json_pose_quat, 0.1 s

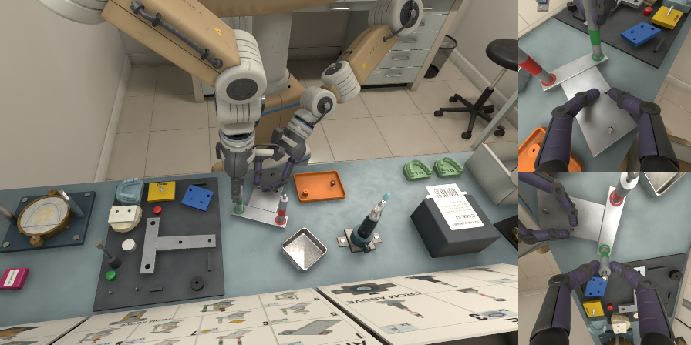R 318 -230 92, 0 0 -100, 85 -52 0, 10, tips 0 -14 146, 0 13 146. L 280 -152 26, 24 -71 -67, -95 -32 0, 12, tips 0 14 146, 0 -15 147. Base. Camera 677 -377 630, -55 30 -78, 44 90 4
{"right": {"position": [0.318, -0.230, 0.092], "rotation": [0.002, 0.872, 0.490, 0.000], "gripper": 0.010, "thumb": [0.000, -0.014, 0.146], "index": [0.000, 0.013, 0.146]}, "left": {"position": [0.280, -0.152, 0.026], "rotation": [0.239, 0.742, -0.531, 0.332], "gripper": 0.012, "thumb": [0.000, 0.014, 0.146], "index": [0.000, -0.015, 0.147]}, "base": [0.000, 0.000, 0.000]}

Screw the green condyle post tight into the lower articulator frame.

{"right": {"gripper": 0.000, "thumb": [0.000, -0.002, 0.140], "index": [0.000, -0.004, 0.138]}, "left": {"position": [0.278, -0.152, 0.019], "rotation": [0.235, 0.743, -0.533, 0.329], "gripper": 0.022, "thumb": [0.000, 0.022, 0.148], "index": [0.000, -0.018, 0.148]}}
